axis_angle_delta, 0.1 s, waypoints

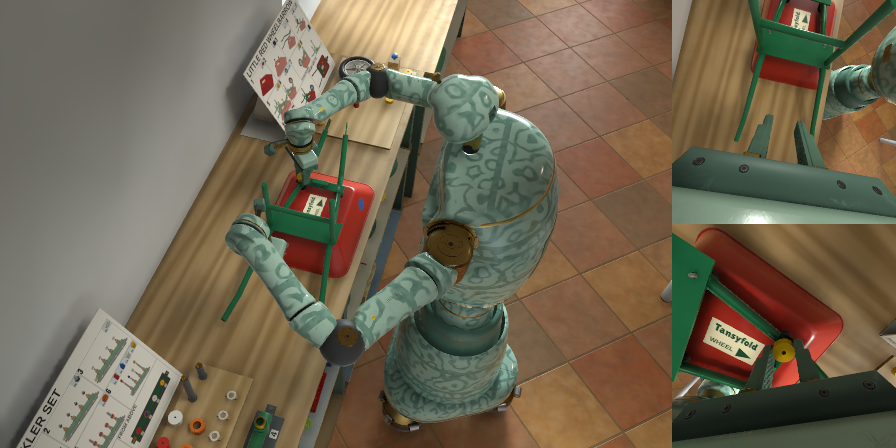R 522 -54 956, 0 0 -100, 72 -69 0, 28. L 474 297 1085, 0 -42 -91, -100 0 0, 30. Base. Camera 63 1087 2391, 18 -57 -80, -95 -30 0

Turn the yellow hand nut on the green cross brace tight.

right position: 0.1 0.0 0.0; rotation: -0.01 0.00 1.00 5.9; gripper: 3.3
left position: 0.0 -0.1 0.1; rotation: -0.28 -0.19 -0.94 0.4
base: 0.0 0.0 0.0
